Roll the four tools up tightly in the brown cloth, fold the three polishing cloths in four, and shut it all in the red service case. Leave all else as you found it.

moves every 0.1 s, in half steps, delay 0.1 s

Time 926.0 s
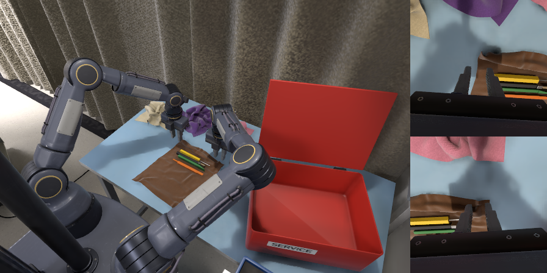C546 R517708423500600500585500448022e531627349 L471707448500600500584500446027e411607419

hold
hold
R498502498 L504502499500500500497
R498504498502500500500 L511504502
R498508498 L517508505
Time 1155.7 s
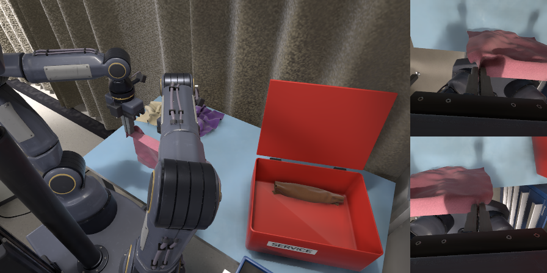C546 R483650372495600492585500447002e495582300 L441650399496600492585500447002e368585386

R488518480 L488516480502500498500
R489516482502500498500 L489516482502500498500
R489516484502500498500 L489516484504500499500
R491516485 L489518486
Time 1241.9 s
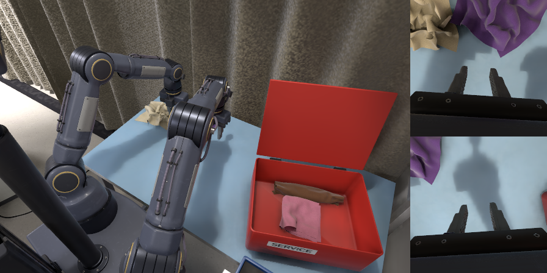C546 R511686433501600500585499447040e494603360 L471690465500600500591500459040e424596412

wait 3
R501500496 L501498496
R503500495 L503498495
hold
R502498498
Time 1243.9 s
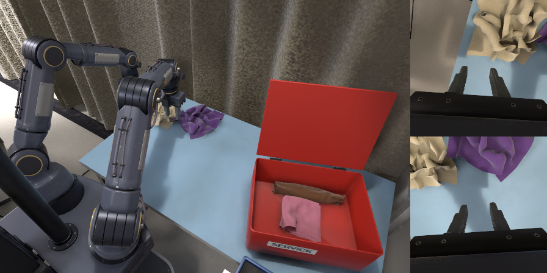C546 R465686462501600500591499459040e457603387 L420690488501600500596499471040e380596430

hold
hold
hold
hold
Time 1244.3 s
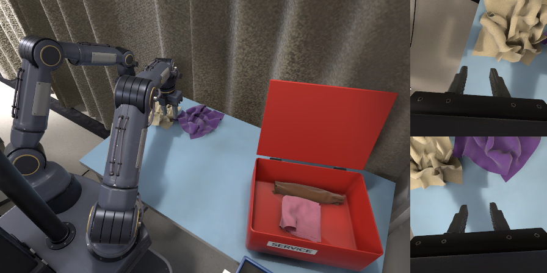C546 R465686462501600500591500459040e457603387 L420690488500600500596500471040e380596430

hold
hold
L502504498
L502512500
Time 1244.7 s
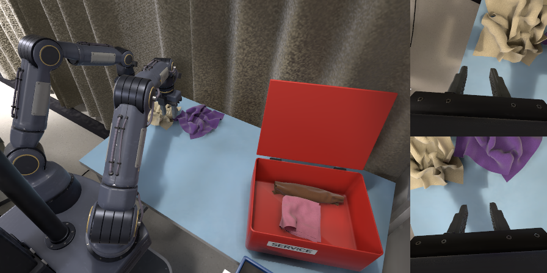C546 R464686462501600500591499459040e457603388 L420690489500600500596500472040e380596430

L504524499500502500500
L506536501500504500500
L511548502500506500500
L511554504500506500500
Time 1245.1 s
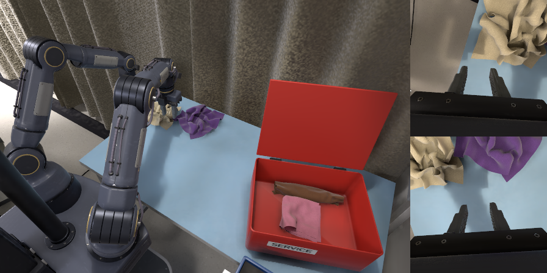C546 R464686462501600500591499459040e457603388 L421696489500600500595500470040e381598432

L511554504
L509552503502504500500
L508546501502504500500
L506540501500504500500
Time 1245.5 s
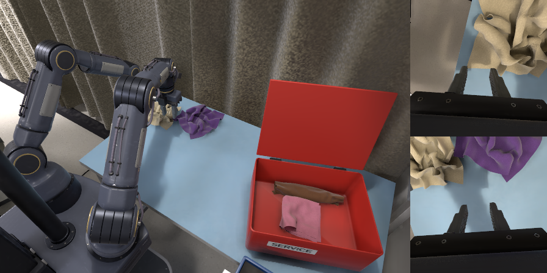C546 R464686462501600500591499459040e457603387 L423709490500600500594500466040e386604437

L504532501
L502524500
L502518498
L500514498
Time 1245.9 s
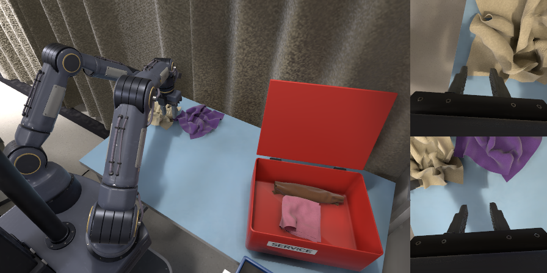C546 R464686462501600500591499459040e457603387 L424715491500600500594500465040e388607439

L500510498
hold
L500502498
hold
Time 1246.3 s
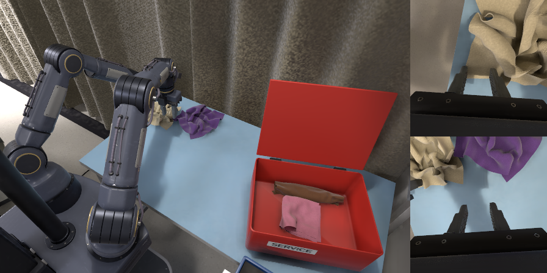C546 R464686462501600500591499459040e457603387 L424716491500600500594500466040e389608440

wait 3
L500502498
L500504498
L499506496
L499506496
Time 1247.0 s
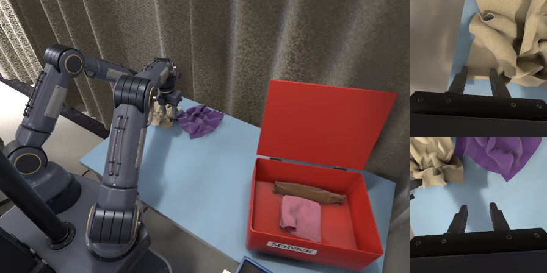C546 R464686462501600500591499459040e457603387 L424717491500600500594500466040e389609440

hold
hold
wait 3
L499504496500500500497
hold
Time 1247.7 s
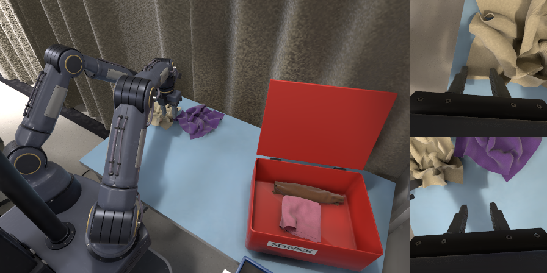C546 R464686462501600500591499459040e457603388 L424717491500600500594500466040e389609440

hold
hold
hold
L500506498
hold
hold
L499504496
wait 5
L499506496
hold
hold
L499504496
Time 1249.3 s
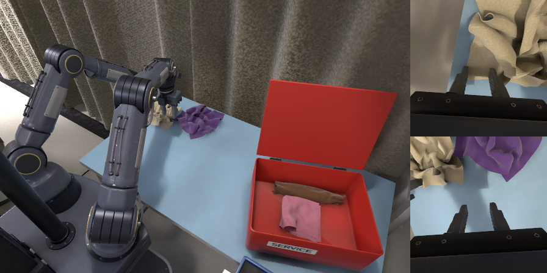C546 R464686462501600500591499459040e457603388 L424717491500600500594500466037e389609440

hold
hold
L499506496
hold
hold
L499504496
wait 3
L499506496
hold
hold
L499504496
hold
hold
L499506496
hold
hold
L499504496
hold
hold
L499506496
hold
hold
L499504496
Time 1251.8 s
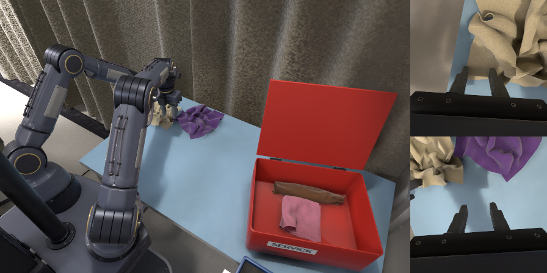C546 R464686462501600500591499459040e457603388 L424717491500600500594500466037e389609440

hold
hold
L499506496
hold
hold
L499504496
hold
L499506496500500500496
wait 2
L499504496
hold
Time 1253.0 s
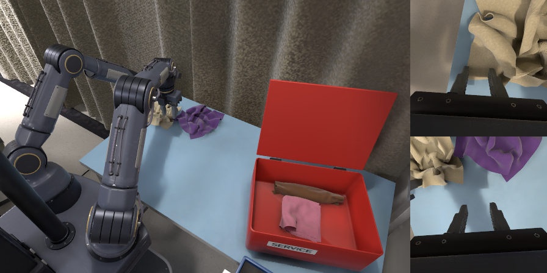C546 R464686462501600500591499459040e457603388 L424717491500600500594500466033e389608440

hold
L497506496500500500497
hold
hold
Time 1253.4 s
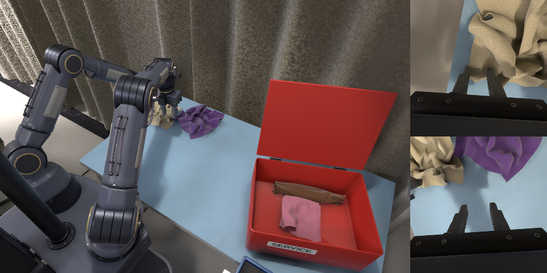C546 R464686462501600500591499459040e457603388 L424717491500600501594500466030e389608440

L500504498
hold
L497506496
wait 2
L497504496
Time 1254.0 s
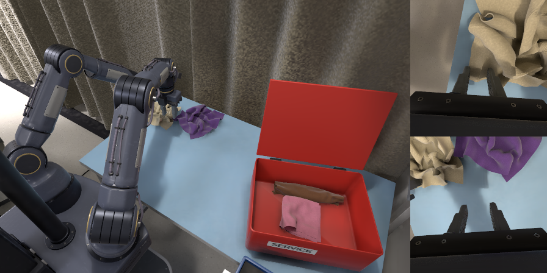C546 R464686462501600500591499459040e457603388 L424717491500600501594500466030e389608440

hold
hold
L497506496
L497506496498500502496
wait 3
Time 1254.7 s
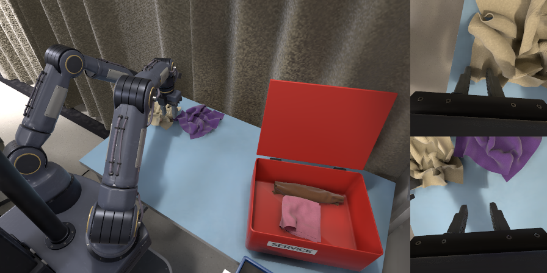C546 R464686462501600500591499459040e457603388 L424717491500600500594500466026e389609440

L498504498500500500497
hold
hold
hold
L499506496500502500496
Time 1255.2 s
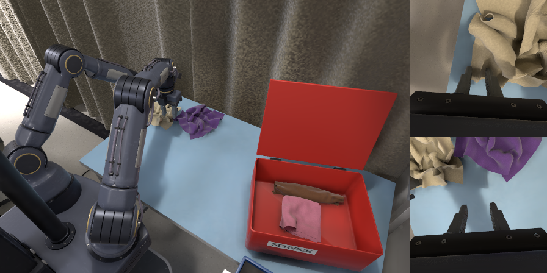C546 R464686462501600500591499459040e457603388 L424717491500600500594500466023e389609440

hold
L497504496500500500500
hold
L499504496500500500497
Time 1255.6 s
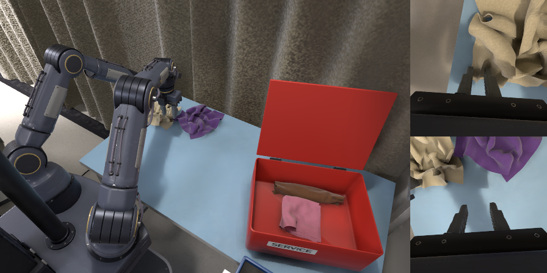C546 R464686462501600500591499459040e457603388 L424717491500600500594500465019e389609440

hold
L500506498
hold
L497504496500500500497
L497504496500500500497
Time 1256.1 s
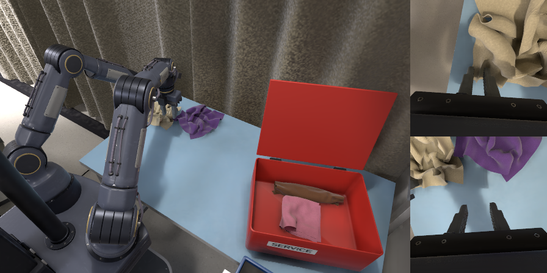C546 R464686462501600500591499459040e457603388 L424717491500600500594500465014e389609440

L497506496500500500497
L497506496500500502493
L499504496500500502497
L499504496500500500506
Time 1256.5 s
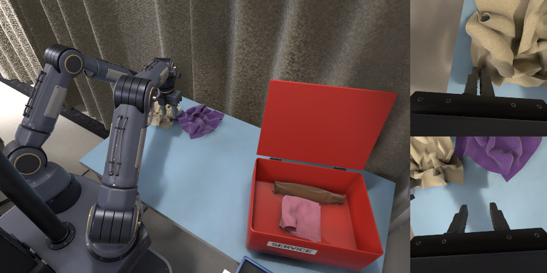C546 R464686462501600500591499459040e457603388 L424717491500600501594500465004e389609440

hold
L497506496
L497506496498500502497
hold
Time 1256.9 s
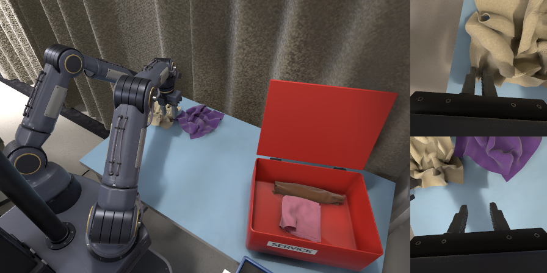C546 R464686462501600500591499459040e457603388 L424717491500600500594500465010e389609440

L498504498
L498504498500500500500
hold
L497506496500500500504
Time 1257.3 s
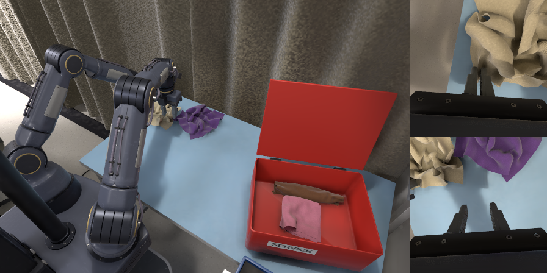C546 R464686462501600500591499459040e457603388 L424717491500600500594500465005e389609440

L497506496500500500497
L497504496
hold
L497504496500500500497
hold
L497506496
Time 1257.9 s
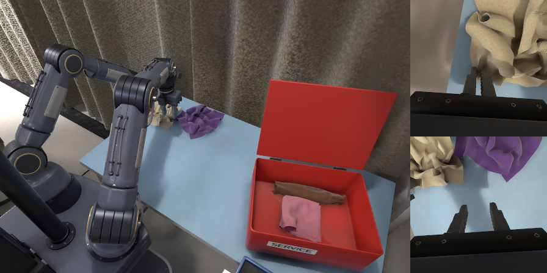C546 R464686462501600500591499459040e457603388 L424717491501600500594500465007e389608440

L497506496500500502505
hold
L497504496498500500497
L497504496498500500500
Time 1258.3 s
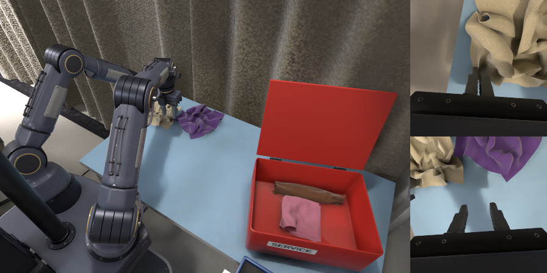C546 R464686462501600500591499459040e457603387 L424717491500600501594500465003e389608440

hold
L497506496
hold
hold
hold
L497504496
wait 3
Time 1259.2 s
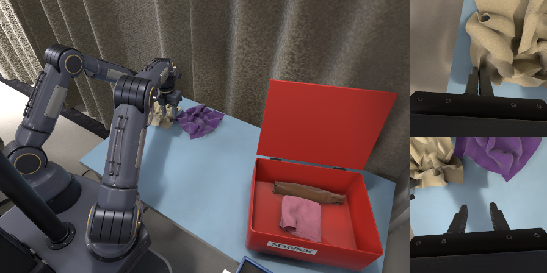C546 R464686462501600500591499459040e457603388 L424717491500600500594500465002e389609440

hold
R498500500 L496504499
R496502503500502500500 L494502499
R495506505500504500500 L490498500
R493510507500506500500 L486494500
R492512510500506500500 L484490501
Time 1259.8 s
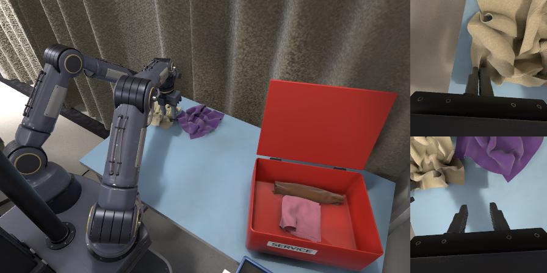C546 R463688464501600500590499457040e456604389 L422717491500600500594500465002e388608440

R488516514500508502500 L482488503
R487518517500510502500 L481492505
R487520517500510500500 L479494506500502500500
R487520517500510500500 L479496506500504500500
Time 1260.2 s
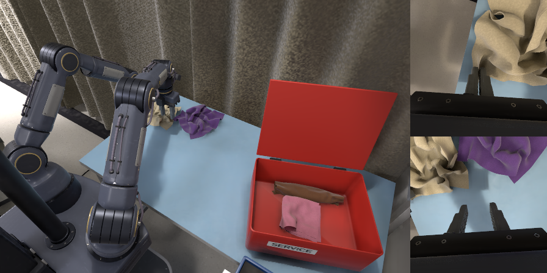C546 R461691467500600500588500452040e455607392 L419715492500600500594500465002e386607440

R485520517500510500500 L479496506
R485520519502510500500 L477498506500504500500
R485522519502510500500 L477496506500504500500
R485522519500510500500 L477496506500504500500
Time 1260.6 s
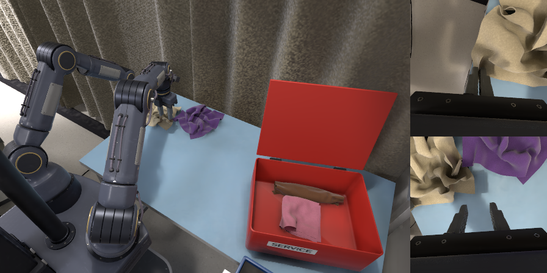C546 R458696471500600500583500445040e452612397 L414715494500600500592500462002e382606441

R487520517500510500500 L479498506500504502500
R487518517500510500500 L481498505
R488514514502508500500 L485498505502504500500
R491512508 L488498502
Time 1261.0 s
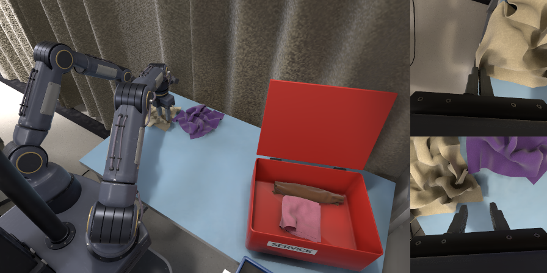C546 R455700475500600500580500439040e450617400 L410715495500600500592500460002e380606442

R494506503500504500500 L492498499500502500500
R498502500
hold
hold
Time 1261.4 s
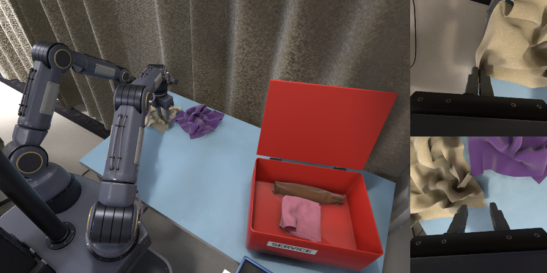C546 R454701476500600499578499438040e450618401 L409715496500600500591500459002e380606442

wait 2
R497504496
R495508495502502500500
R491516493502504500500
R488522492502506502500
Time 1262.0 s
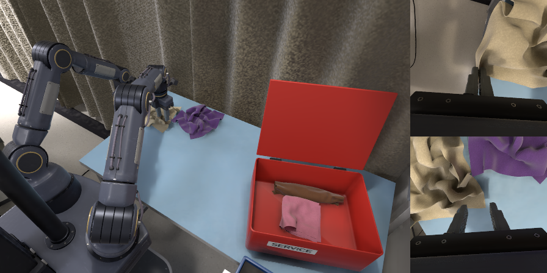C546 R454702476500600500578500437040e449618401 L409715496500600500591500459002e380606442

R486532490500506502500
R486534488500506500500
R486534490500506500500
R490530492
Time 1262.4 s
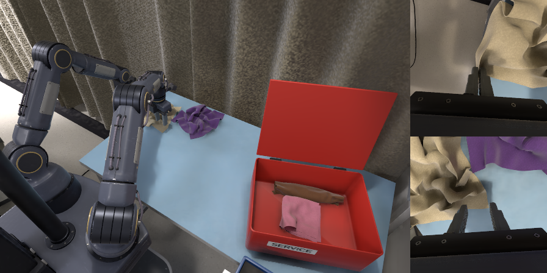C546 R451709474500600500575500434040e448619402 L409715496500600500591500459002e380606442

R495526495500502500500
R497520496
R499516496
R501514496
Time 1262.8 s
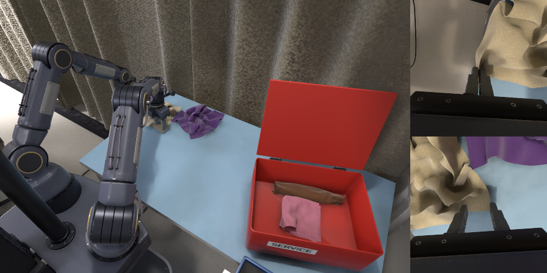C546 R450714474500600500574500433040e447621403 L409715496500600500591500459002e380606442

R502510498
R500504498
R500500498
hold
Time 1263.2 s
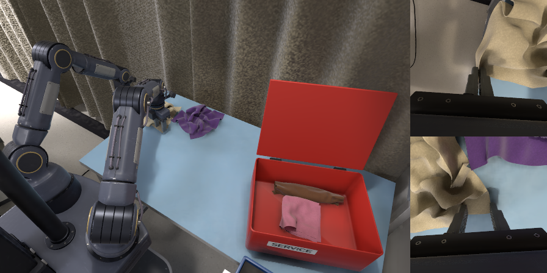C546 R450716474500600500574500433040e447622403 L409715496500600500591500459002e380606442

hold
R500500498
R500502498
R500504498
R502506498
R502506498
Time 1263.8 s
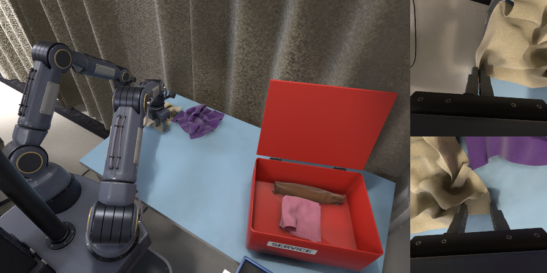C546 R450717474500600500574500433040e447622404 L409715496500600500591500459002e380606442

R501508496
hold
R501506496
hold
R501504496
R501504496500500500497
hold
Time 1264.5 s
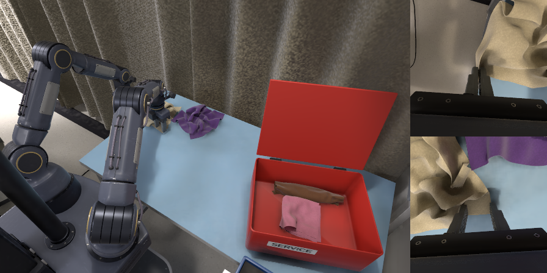C546 R450717474500600500574500433040e447622404 L409715496500600500591500459002e380606442

hold
hold
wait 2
R500506498500500500497
R500504498500500500497
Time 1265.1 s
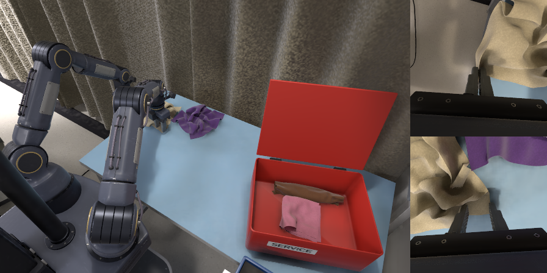C546 R450717474500600501574500433034e447622404 L409715496500600500591500459002e380606442

hold
hold
hold
hold
hold
hold
R501506496
hold
R499504496
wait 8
R501506496
hold
hold
R499504496
hold
hold
hold
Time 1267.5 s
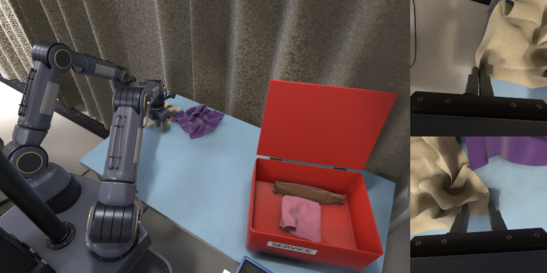C546 R450717474500600501574500433034e447622403 L409715496500600500591500459002e380606442

hold
hold
R501506496
hold
hold
R499504496
hold
hold
hold
hold
R501506496
hold
hold
R499504496
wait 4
R501506496
hold
hold
R499504496
hold
hold
R499506496500500500496
hold
R501504496
hold
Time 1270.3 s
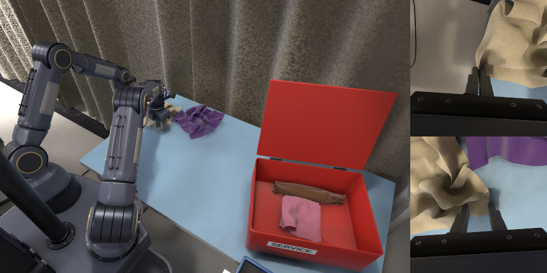C546 R450717474500600501574500433034e447622403 L409715496500600500591500459002e380606442

hold
hold
R499506496500500500497
hold
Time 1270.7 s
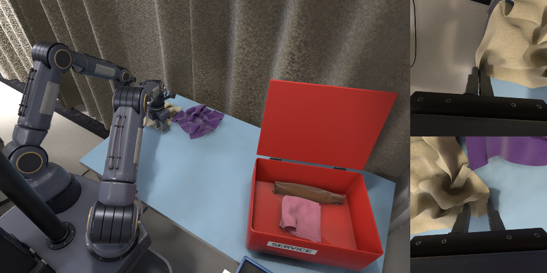C546 R450717474500600501574501433027e447622403 L409715496500600500591500459002e380606442

hold
R500504498
hold
hold
hold
hold
R501506496
hold
R499504496
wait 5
R501506496
hold
hold
R499504496
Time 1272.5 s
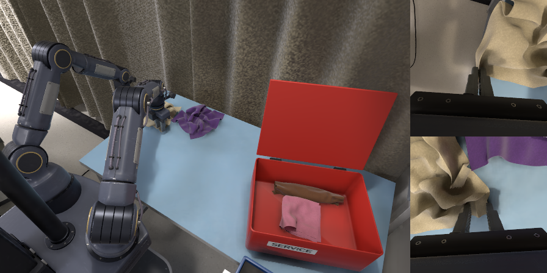C546 R450717474500600501574501433027e447622403 L409715496500600500591500459002e380606442

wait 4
R501506496
hold
hold
R499504496
hold
hold
hold
R501506496
hold
hold
R499504496
hold
hold
hold
R501506496
hold
hold
R499504496
hold
hold
R499506496
hold
hold
R501504496
hold
hold
R499506496500500500496
hold
hold
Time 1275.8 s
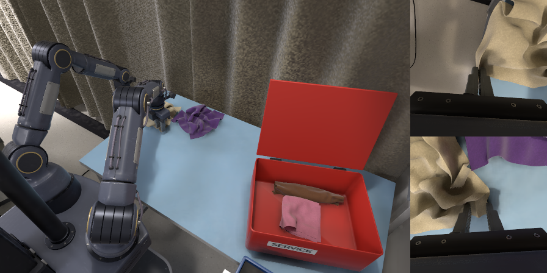C546 R450717474500600501574501433027e447622403 L409715496500600500591500459002e380606442

R499504496
hold
hold
R501506496500500500497
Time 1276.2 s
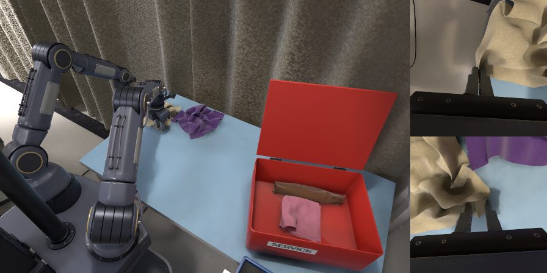C546 R450717474500600501574501433023e447622403 L409715496500600500591500459002e380606442

hold
R501504496
hold
R500504498498500500497
hold
